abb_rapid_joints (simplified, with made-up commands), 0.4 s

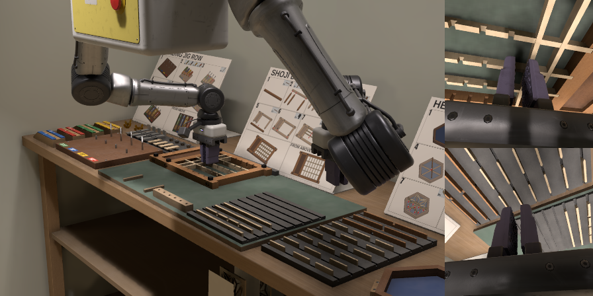R joints 8 43 -43 128 37 -99 -20, 305 -219 155, 0 1 -100, -96 27 0, 9. L joints 5 38 -24 93 37 -82 21, 399 360 43, 0 0 -100, 0 100 0, 13. Torso joints 624. Base. Camera -652 -1125 581, 57 78 -27, 80 -59 -1
T_ROB_R: MoveAbsJ [8.0,43.4,-42.5,127.9,37.1,-98.7,-19.6], v10, fine, tool0;
T_ROB_R: g_MoveTo 8.7;
T_ROB_L: MoveAbsJ [4.9,38.2,-24.1,93.0,37.2,-82.5,20.7], v10, fine, tool0;
T_ROB_L: g_MoveTo 13.0;
Set_torso [623.9];
Set_base [0.0,0.0,0.0];

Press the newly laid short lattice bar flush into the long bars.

T_ROB_R: g_MoveTo 9.4;
T_ROB_L: MoveAbsJ [5.2,38.2,-24.0,93.0,37.3,-82.8,20.7], v10, fine, tool0;
